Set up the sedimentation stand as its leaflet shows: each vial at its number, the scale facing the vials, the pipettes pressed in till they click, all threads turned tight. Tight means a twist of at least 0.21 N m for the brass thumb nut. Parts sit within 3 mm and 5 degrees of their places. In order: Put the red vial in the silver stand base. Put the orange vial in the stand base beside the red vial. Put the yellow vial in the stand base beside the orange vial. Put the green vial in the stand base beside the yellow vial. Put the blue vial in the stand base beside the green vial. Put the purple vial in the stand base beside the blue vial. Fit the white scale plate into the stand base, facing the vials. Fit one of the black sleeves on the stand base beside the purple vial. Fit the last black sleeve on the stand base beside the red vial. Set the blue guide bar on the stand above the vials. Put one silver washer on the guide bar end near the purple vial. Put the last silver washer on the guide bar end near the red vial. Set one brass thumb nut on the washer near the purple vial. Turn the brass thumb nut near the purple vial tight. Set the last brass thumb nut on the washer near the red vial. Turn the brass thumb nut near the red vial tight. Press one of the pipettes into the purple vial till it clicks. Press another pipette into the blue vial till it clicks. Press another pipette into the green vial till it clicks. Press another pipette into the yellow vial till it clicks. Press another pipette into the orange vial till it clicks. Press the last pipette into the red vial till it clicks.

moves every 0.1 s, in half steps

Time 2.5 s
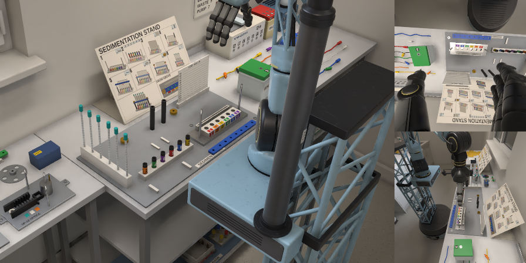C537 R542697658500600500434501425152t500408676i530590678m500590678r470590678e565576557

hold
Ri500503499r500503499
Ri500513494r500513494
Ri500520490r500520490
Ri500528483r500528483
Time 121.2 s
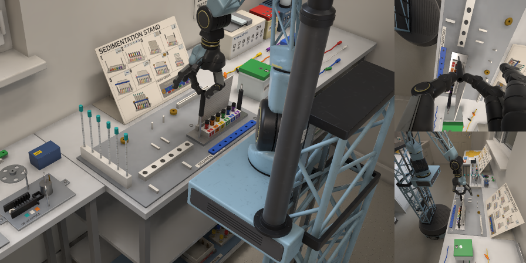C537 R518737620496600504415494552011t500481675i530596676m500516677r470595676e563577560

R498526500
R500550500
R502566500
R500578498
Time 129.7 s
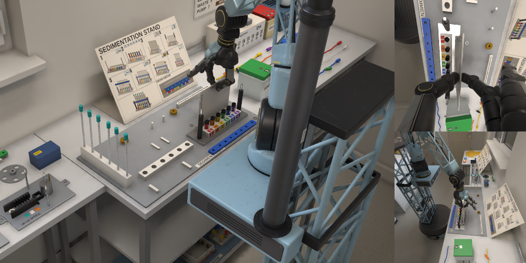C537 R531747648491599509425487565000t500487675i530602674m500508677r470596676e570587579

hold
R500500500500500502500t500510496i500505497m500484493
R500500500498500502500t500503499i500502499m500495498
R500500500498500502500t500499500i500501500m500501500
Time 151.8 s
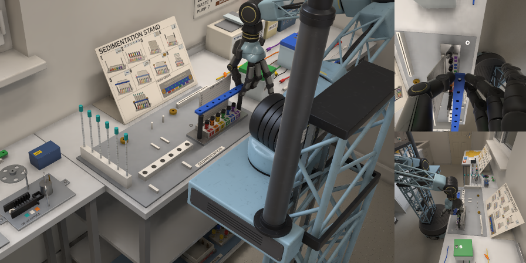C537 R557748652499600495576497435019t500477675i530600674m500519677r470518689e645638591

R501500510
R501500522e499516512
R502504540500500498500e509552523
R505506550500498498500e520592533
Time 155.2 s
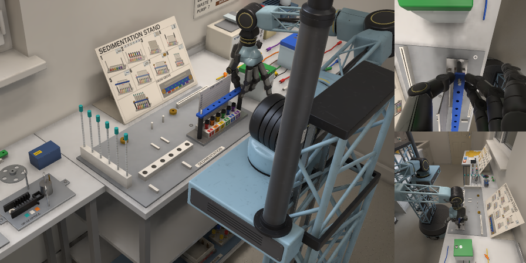C537 R558758665501600497577497437019t500477675i530600674m500519677r470518689e649667601

R498508500
R500506500
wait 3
R500504500t500513496i500501499m500485494r500497499
Rt500487505i500506496m500507503r500523501
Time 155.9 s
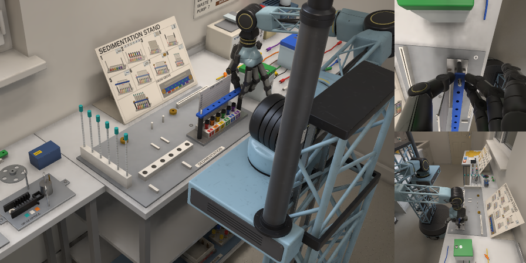C537 R558759666501600497577497437019t500477675i530600674m500520677r470518689e649668601

Rt500444503i500511493m500555503r500566492
Rt500416489i500514490m500585491r500588478
Rt500421479i500513490m500581482r500576471
Rt500450478m500543484
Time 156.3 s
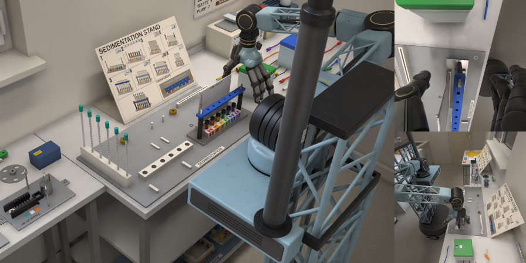C537 R558760666501600497577497437152t500407673i530613665m500595674r470599674e649668601

Rt500474483i500505495m500521488
Rm500511492r500507494
hold
hold
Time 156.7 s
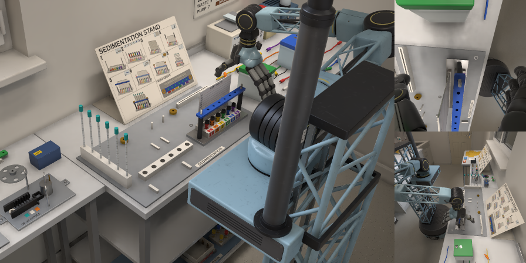C537 R558760666501600497577497437152t500382657i530618660m500617661r470618660e649668601

R494502494500506500500t500498499
R483506487500512498500
R466510474498520498500e487500513
R454510465498528496500e479500519
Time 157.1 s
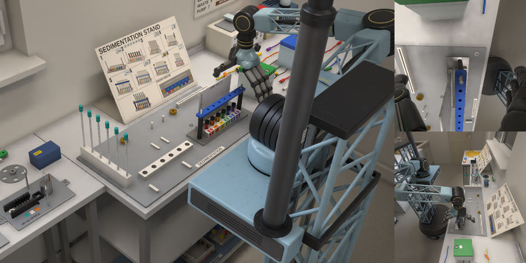C537 R554761663502600496572496431152t500380656i530618661m500618660r470618660e647667602

R448506459496534496500e475494521
R443502457496536496500e469488524
R441498455496536496500e471486522
R441498455496536498500e469488522
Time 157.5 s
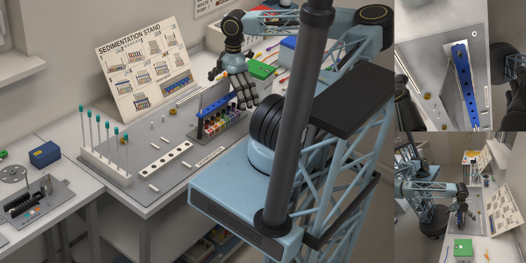C537 R543762654503600494552493415152t500380656i530618661m500618660r470618660e641666607

R441496455496538498500e467488522
R441498455494538498500e467490522
R441498455494536498500e467492522
R441498455496536498500e467494522
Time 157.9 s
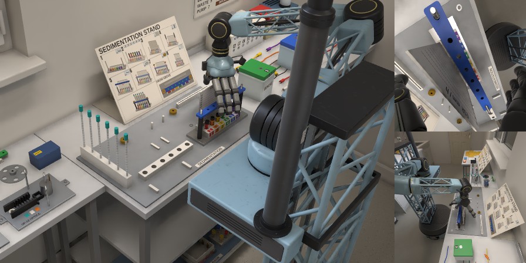C537 R531761645502599490528490404152t500380656i530618661m500618660r470618660e634663611

R441500455496538498500e467496522
R441502455494538500500
R443504457494536500500
R443504455494536500500e467500520
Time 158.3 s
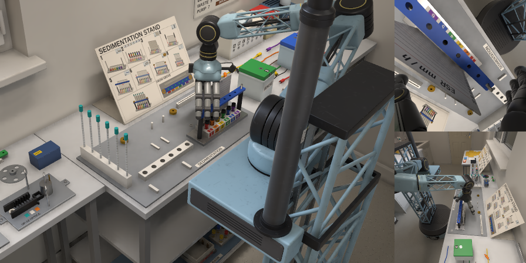C537 R520762636500599487501487401152t500380656i530618661m500618660r470618660e627661616

R441506453494536500500e469502520
R441510455494538502500e469502518
R443514455494538502500e467502518
R443518455494536502500e465510520
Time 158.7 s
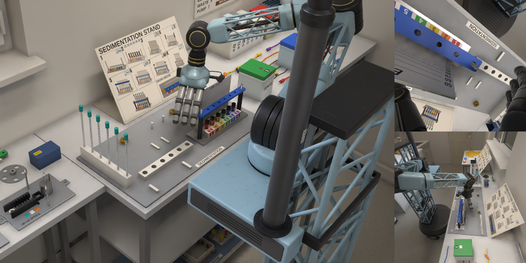C537 R508764627496599484475483405152t500380656i530618661m500618660r470618660e620661620

R443522455496534502500e467512520
R448530459496534502500e467514520
R458538464496528502500e473518518
R469544476496520502500e477526517
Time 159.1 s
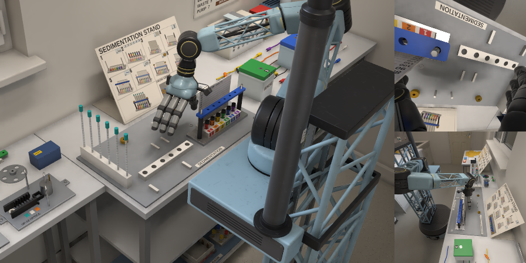C537 R497770618491598483453481414152t500380656i530618661m500618660r470618660e613663624

R483544487498512502500e487524511
R494536496e494520506
R500522498e496518504
R500510500
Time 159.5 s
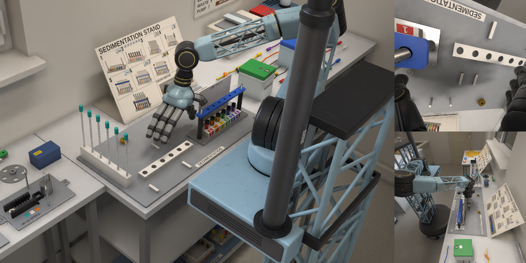C537 R495777616489598482449479417152t500380656i530618661m500618660r470618660e610668626

R500504500
hold
hold
hold
R500510502
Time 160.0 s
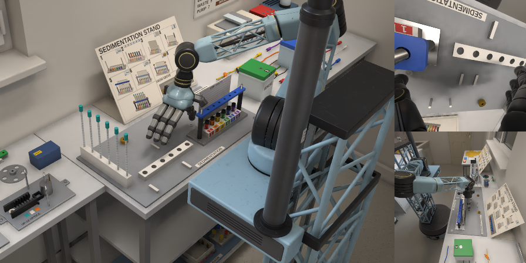C537 R495778616489598482449479416152t500380656i530618661m500618660r470618660e610668626

R500520504
R498528504
R500528502
R500526500e498518504
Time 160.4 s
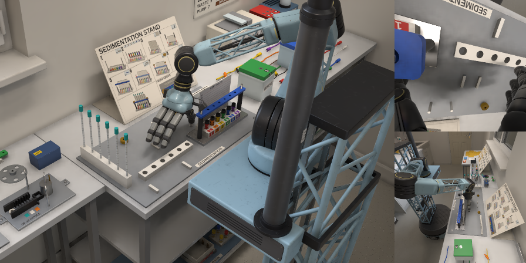C537 R495782617489598482449479416152t500380656i530618661m500618660r470618660e609671627

R500518500e502514502
R500510500e500510502
hold
R502504500
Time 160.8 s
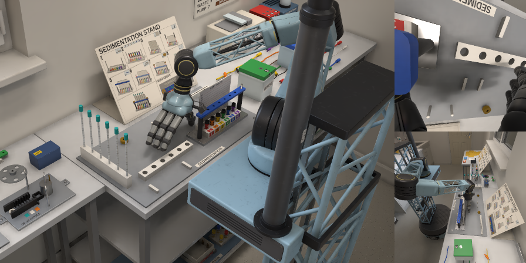C537 R495785617489598483449480416152t500380656i530618661m500618660r470618660e609672627

hold
R500502500
hold
hold
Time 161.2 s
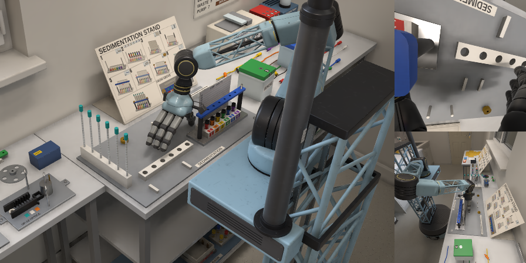C537 R495785617490598483449480416152t500380656i530618661m500618660r470618660e609672627

Rt500501500
R500500500
R498500502
R496500502
R492500502
R486500505
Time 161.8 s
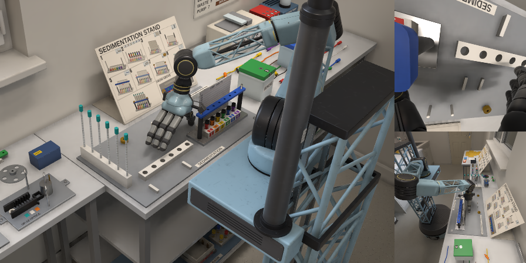C537 R494785617489598483449480416152t500380655i530618661m500618660r470618660e608672627

R482500507t500501501
R480500507
R480500507
R484502507e492508504
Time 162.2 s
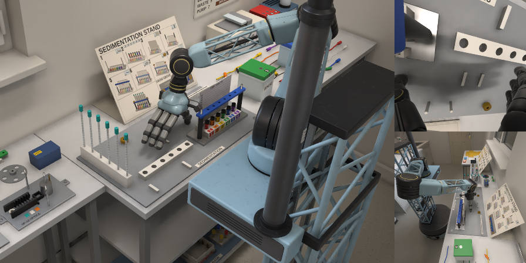C537 R490785619489598483449480416152t500380655i530618661m500618660r470618660e605673629

R490500505e496508502
R496486502t500501501e500502500
R498472500
R498464500t500500501
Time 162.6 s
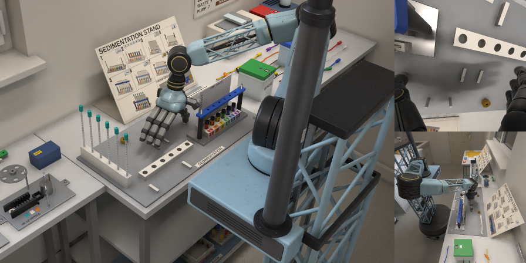C537 R489782620489598483449480416152t500381656i530618661m500618660r470618660e604672629

R500464498
R500474500t500499500
R500488500
hold
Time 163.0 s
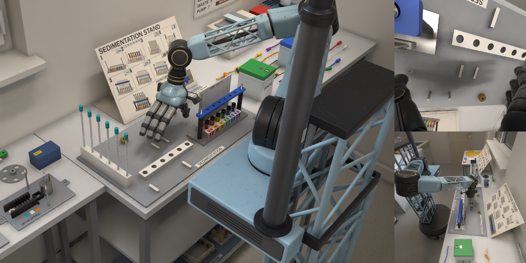C537 R489777620489598483449479416152t500380656i530618661m500618660r470618660e605669628

R500500500
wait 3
Rt500502501i500501499m500499501
Rt500508507i500503499m500493506r500503499
Rt500516512i500501500m500483512r500505498
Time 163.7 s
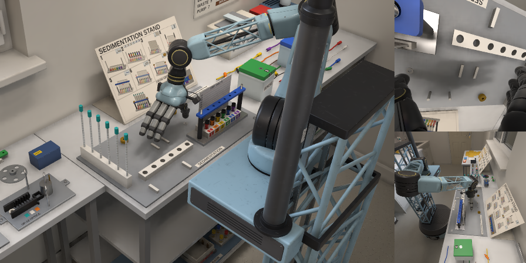C537 R489777620489598482449479416152t500384659i530620659m500614664r470621659e605669628

Rt500519514i500504499m500480513r500500501
Rt500520514i500501500m500479512r500503498
Rt500516510i500503498
Rt500510506i500502498
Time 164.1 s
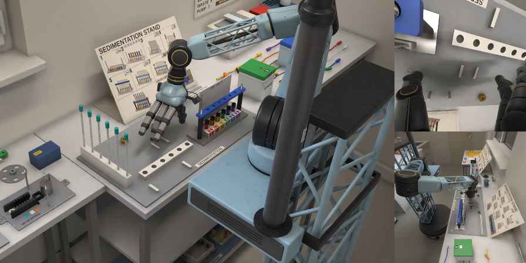C537 R489777620489598482449479416152t500404674i530622659m500592677r470624657e605669628

hold
hold
R500484500t500505500m500495500e502498498
R500464500t500507500m500492500e508484494
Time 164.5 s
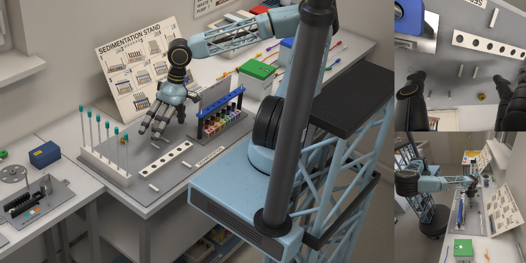C537 R489775620489598483449479416152t500410676i530624657m500587678r470624657e605668628

R502434500500506500500t500510500m500490500e511460485
R502410502500512500500t500510500m500490500e515444479
R504394504502520498500t500510500m500490500e520430473
R506392506502528498500t500508500m500490500e520428469
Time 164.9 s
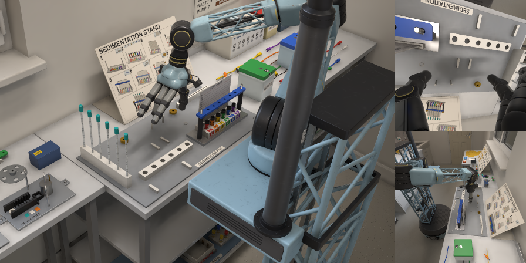C537 R490757620488598485441481422128t500422676i530624657m500574678r470624657e608658624

R507404510502534498500t500506500m500490500e520430467
R507422510500538498500t500506500m500489500e516438469
R507442512500540498500t500507499m500489500e512444471
R507454510500540498500t500508499m500489500e508450473
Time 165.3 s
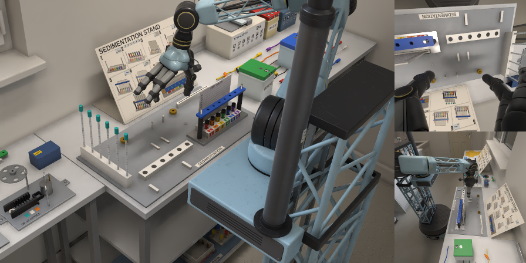C537 R491742622485598489422482440108t500430676i530624657m500561678r470624657e612645617

R507466510502540498500t500508499m500489500e506454474
R507472510502540498500t500508500m500489500e505458476
R507480510500538498500t500508500m500488497
R507486512500538498500t500509500m500488491
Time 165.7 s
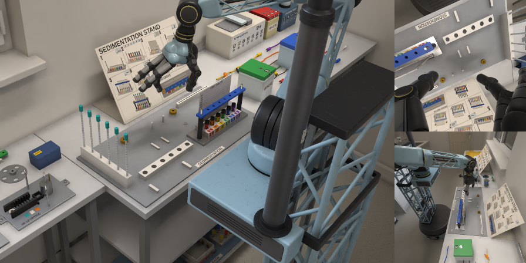C537 R492736625484599494408483464084t500438676i530624657m500546676r470624657e613636612

R509492512500538498500t500510500m500489487
R509496510502540496500t500510500m500490486
R509500510502540496500t500509499m500491490e489468485
R505504512500538498500t500510494m500490495e489472487
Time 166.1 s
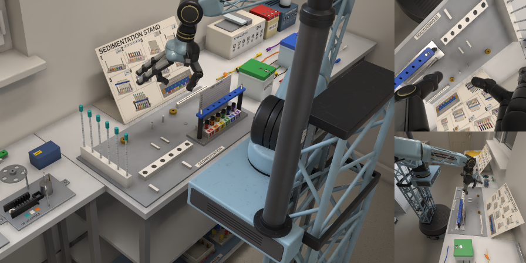C537 R494736627486599499401486492059t500449675i530624657m500532661r470624657e611628608

R507508512500538498500t500511490m500490499e487476489
R509510512500540498500t500511486m500495500e483474489
R505512510500540498500t500510487m500496500e481474491
R507516512500538498500t500510492e477474491
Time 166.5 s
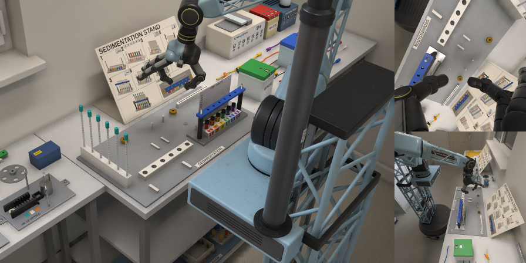C537 R495738629487599503403487519037t500464660i530624657m500525660r470624657e608623606

R507518510500538496500t500508496e476478493
R507520510500538496500t500506499e476482495
R507520512500540498500t500505500e476484497
R507524512500540498500m500499499e476486499
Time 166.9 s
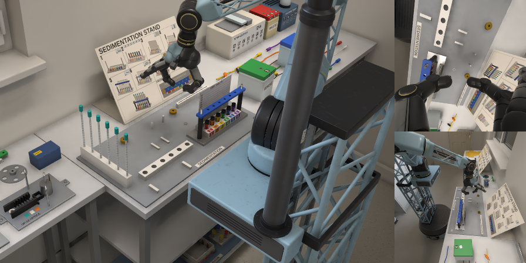C537 R497742632490599505412489546029t500472657i530624657m500524660r470624657e603619605

R507526510500538498500t500504499i500497503m500496498r500497503
R507526510500538498500t500502500i500501500m500499500r500501500
R507526512498538498500t500501500i500500501m500499500r500500501
R507530512498540498500i500501499m500502501r500501499e474498508
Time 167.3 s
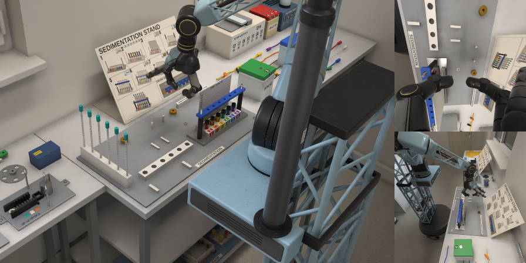C537 R498748634493600506427491568025t500474658i530624658m500522659r470624658e598616605

R507530512498540498500e475502510
R507530510498538498500e475500510
R507530510498538498500e475500510
R507532512498538498500e475504510
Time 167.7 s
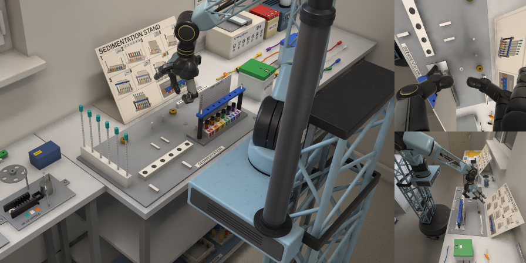C537 R500754636496600506449493586026t500474657i530625657m500523660r470625657e593617607

R507532512500540498500e477506511
R507532512500540498500e477506511
R507532512498540498500
R507534512498538500500
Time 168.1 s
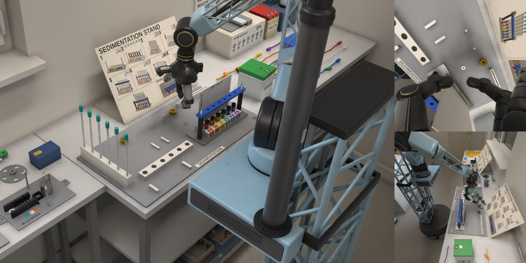C537 R501761639499600505475495597026t500474657i530625657m500523660r470625657e588618610

R507532512498538500500
R507532510498538500500e485512513
R507532512498540500500e487516515
R509532512498540500500e487516513
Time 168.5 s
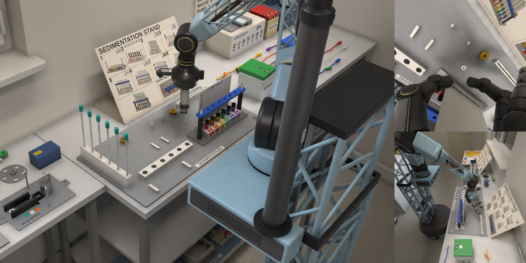C537 R503768641500600504503496600026t500474657i530625657m500523660r470625657e584621612

R507530512498538500500
R507530512498538500500
R507528512498538500500
R507528510498538500500e491514511
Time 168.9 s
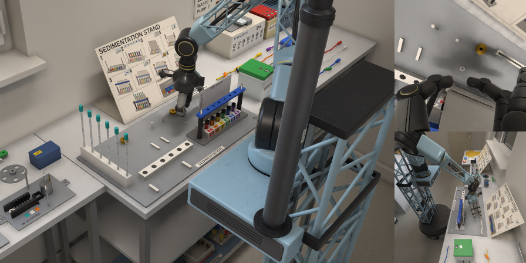C537 R504774643501600502530498595026t500474657i530625657m500523660r470625657e581623615

R507524510498536500500
R507522510498532500500
R504518508498524502500
R502518504500518502500
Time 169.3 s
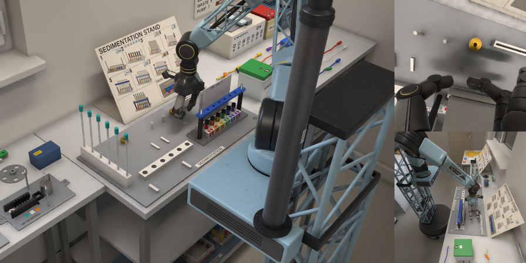C537 R505778645500600500549500587026t500474657i530625657m500523660r470625657e580625616

R502524504500510500500
R500528502
R500522500e497516512
R502510500e500508506
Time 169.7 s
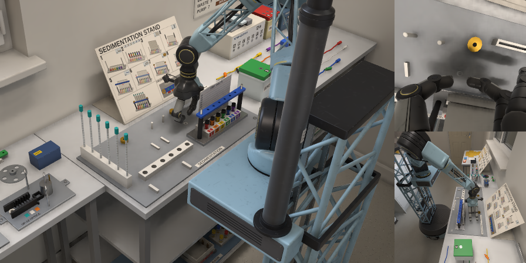C537 R505783646500600500552500586026t500474657i530625657m500523660r470625657e578628618

Re502502502
R498502500
hold
R500500500
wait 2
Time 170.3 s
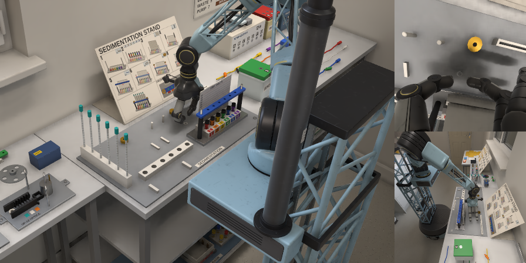C537 R505783646500600500551500586026t500474657i530625657m500523660r470625657e578629619

hold
R502510500
R502520498
R502526498
R500526498
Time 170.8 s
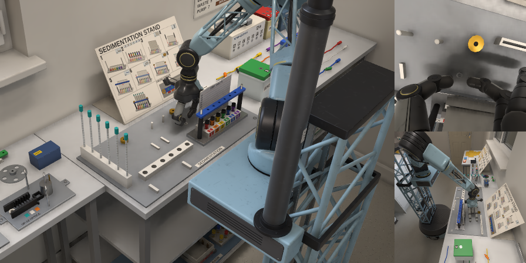C537 R505787645500600500551500586026t500474657i530625657m500523660r470625657e577630620

R500518500
hold
hold
hold
